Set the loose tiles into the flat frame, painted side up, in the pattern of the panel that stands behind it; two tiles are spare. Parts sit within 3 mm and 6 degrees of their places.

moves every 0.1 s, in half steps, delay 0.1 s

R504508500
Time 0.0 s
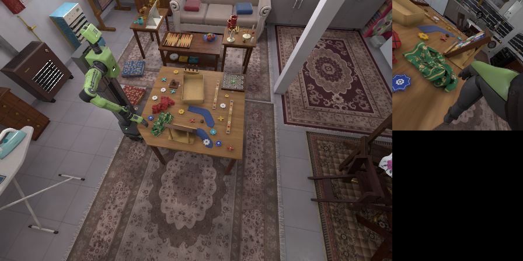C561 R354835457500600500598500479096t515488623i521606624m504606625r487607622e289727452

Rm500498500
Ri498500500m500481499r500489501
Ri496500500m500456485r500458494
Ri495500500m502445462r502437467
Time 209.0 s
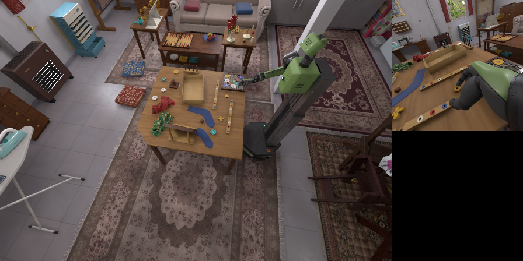C561 R605829559447568449433504574023t515520624i515574625m506543574r490540566e718790586

R500464426499498508500
R502472442500500506500
R502484468500500504500
hold
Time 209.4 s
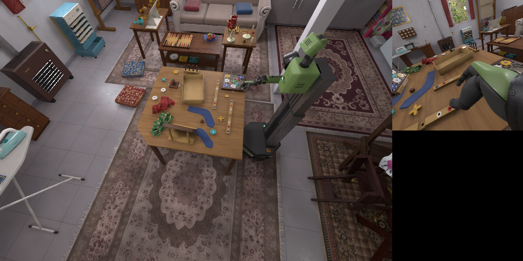C561 R604821544444565448433500574024t515520624i515574625m506543574r490540566e721801560

hold
hold
hold
hold
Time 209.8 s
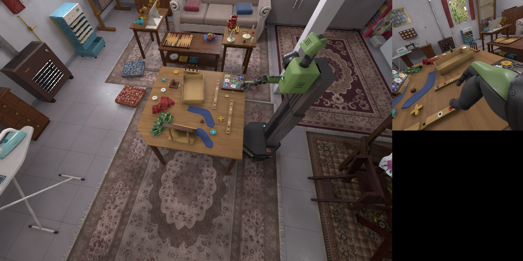C561 R604821545444564448432500574024t515520624i515574625m506543574r490540566e722800561

R502504498
R502504498
hold
hold
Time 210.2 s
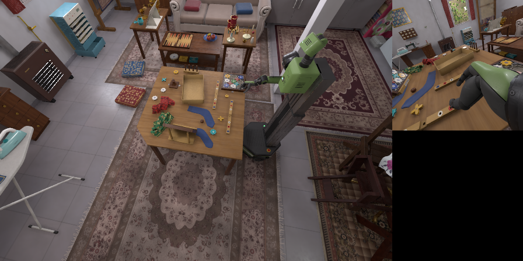C561 R605822544444564448432500574024t515520624i515574625m506543574r490540566e722800560

B499500498
B497500492
B494500482
B491500472
R504502500 B488500462
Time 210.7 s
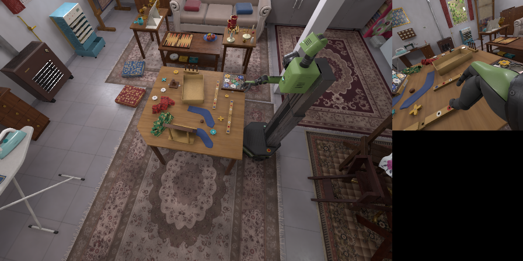C561 R608822547442565450435500576024t515520624i515574625m506543574r490540566e727800559

B486501454
R502502500 B483501446
B480501440
B478501433
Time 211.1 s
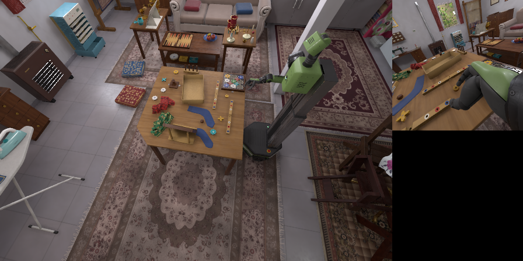C561 R620822557437564457444500583024t515520624i515574625m506543574r490540566e738800555

B477502427
R500502500500500500500 B475502422
R500502500 B474502420
B473502418
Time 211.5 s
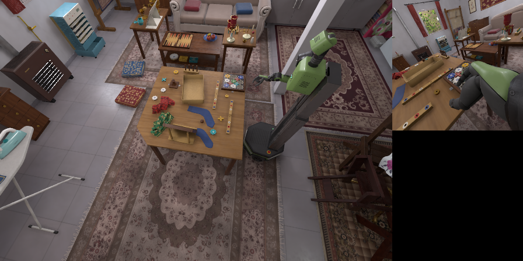C561 R648822572428564473465500594024t515520624i515574625m506543574r490540566e765800540

B473502416
B472503416
B473503416
B473503420
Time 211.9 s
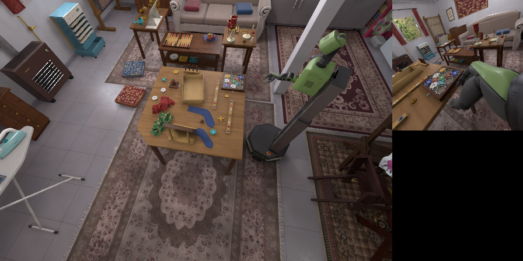C561 R683822581424564492490501599023t515520624i515574625m506543574r490540566e784801518

B474502425
B476502429
B478502433
B480502439
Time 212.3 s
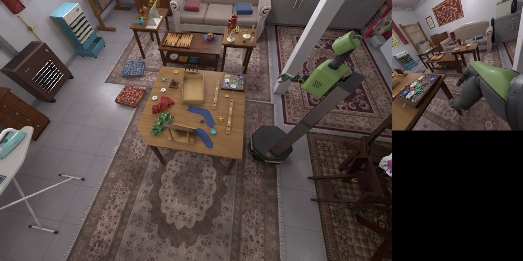C561 R711821578424564510513500599023t515520624i515574625m506543574r490540566e791803494

B483502448
B485501455
B487501462
B490501470
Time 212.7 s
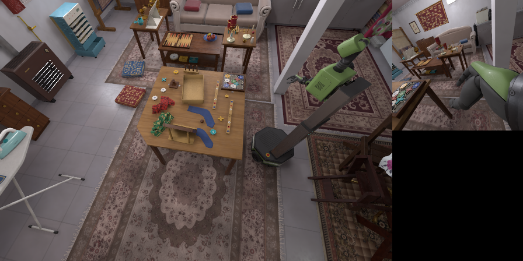C561 R733821575426564521528500596023t515520624i515574625m506543574r490540566e797803480

R473504510 B493501479
B496501488
R483506513 B500501494
B508501490
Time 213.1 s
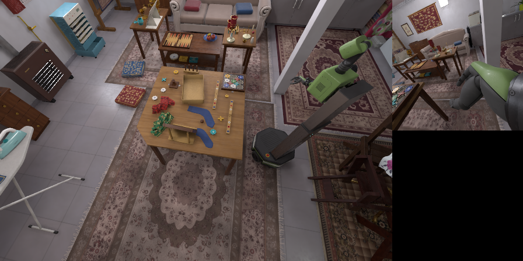C561 R738821573427564525533500594023t515520624i515574625m506543574r490540566e797803476

B518501479
B528500464
B536499451
B544498441
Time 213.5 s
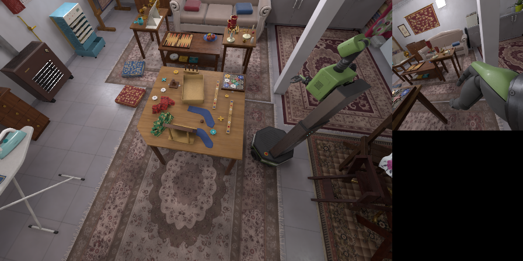C561 R739821578429564528537500593024t515520624i515574625m506543574r490540566e794803479

B552497434
R485504513 B558496427
B562496422
B567495417
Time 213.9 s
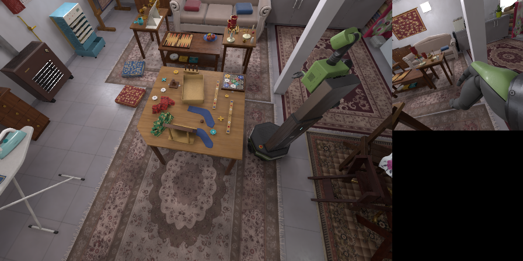C561 R751821596435564540552500585024t515520624i515574625m506543574r490540566e788803489

B568494415
B569494416
B568494421
R506506506 B566495426
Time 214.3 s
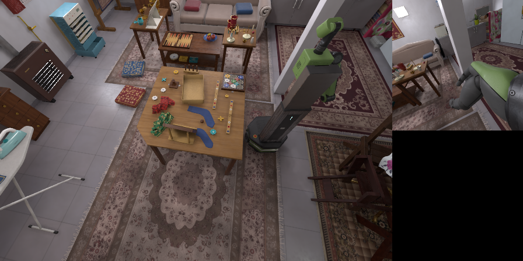C561 R774821620448564556574500568023t515520624i515574625m506543574r490540566e789800505

B562495431
B556496436
B548496443
B541497452
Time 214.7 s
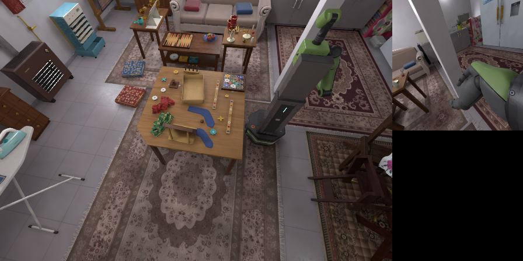C561 R791821634460565564585500553023t515520624i515574625m506543574r490540566e787800515

B533498463
R494500502 B524498474
B513498484
R496500498
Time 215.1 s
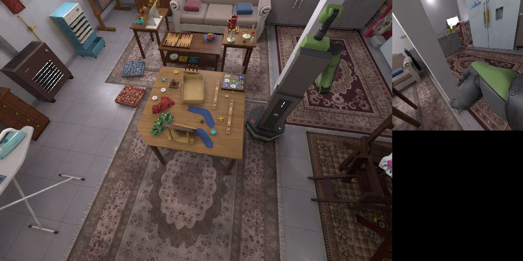C561 R807822640468565569591501542023t515520624i515574625m506543574r490540566e786800523

hold
hold
hold
hold
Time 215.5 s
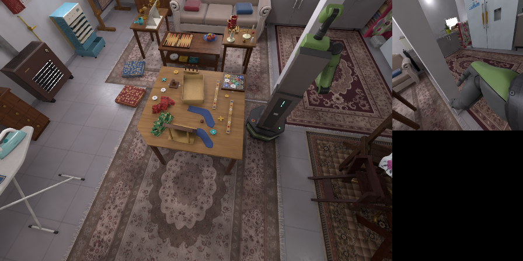C561 R807821640468564569591500542023t515520624i515574625m506543574r490540566e786800523

hold
hold
B500500501
B502500503
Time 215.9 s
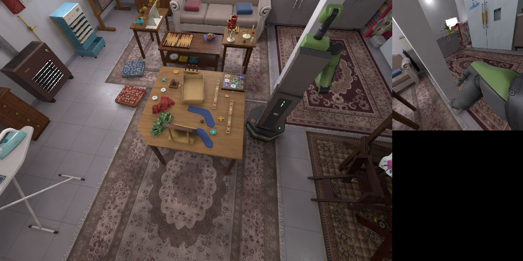C561 R807822640468564570591500541023t515520624i515574625m506543574r490540566e786800523

B506500507
B510500512
B514500518
B518500523
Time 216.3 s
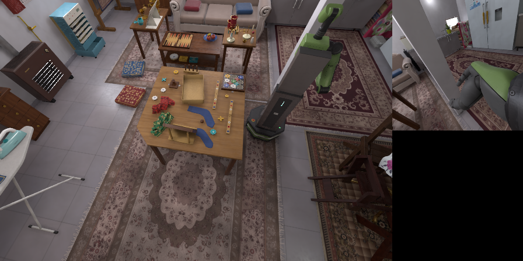C561 R807821642467564569591500543023t515520624i515574625m506543574r490540566e787800526

B522501527
B525501532
B529501535
B532502539
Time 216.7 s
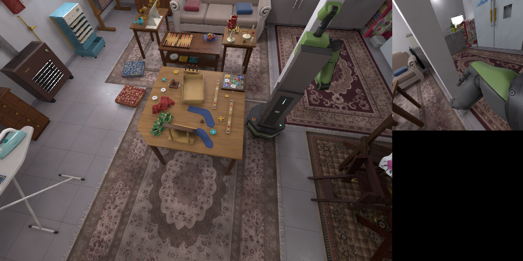C561 R804821658462564566587500549023t515520624i515574625m506543574r490540566e795800542

R498502502 B536502544
B539502547
B542503550
B545503554
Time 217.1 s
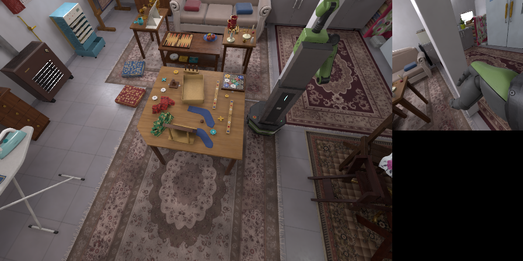C561 R797821681454564561580500559023t515520624i515574625m506543574r490540566e802800566

B549504555
B552504557
B554504559
R498504502 B557504561
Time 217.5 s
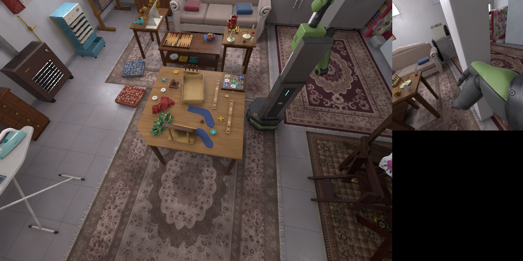C561 R784821710445564553569500572023t515520624i515574625m506543574r490540566e807800599

B560505564
B561505566
B563505566
B565505568
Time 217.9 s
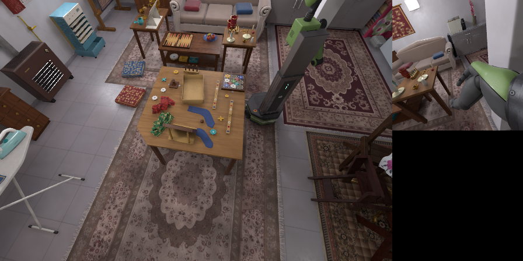C561 R761822742435564540553500585023t515520624i515574625m506543574r490540566e806800639

B568506571
B569506573
B571506574
B572506575
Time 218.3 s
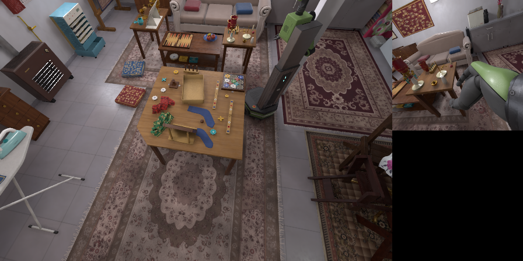C561 R728822773428564525533500594023t515520624i515574625m506543574r490540566e795800682

R498502500 B573506578
B574507579
B575507580
B576507579
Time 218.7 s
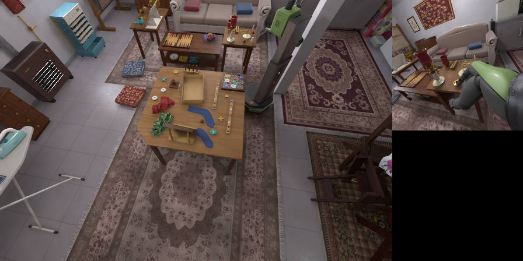C561 R692822794424564509512500599023t515520624i515574625m506543574r490540566e780800715

B576506579
B576506579
B576507580
B576507580
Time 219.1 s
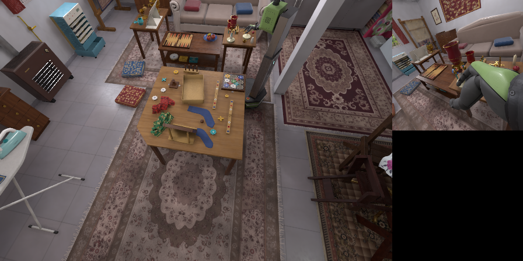C561 R644822809424564490487501599023t515520624i515574625m506543574r490540566e749800754

B576506578
B576506577
B574506577
B574506576
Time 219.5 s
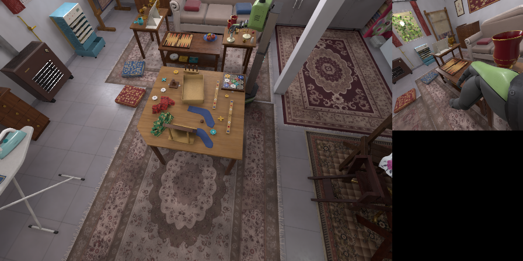C561 R587822810430564469459500591023t515520624i515574625m506543574r490540566e698800790

B573505574
B571505573
B569505572
B569505571
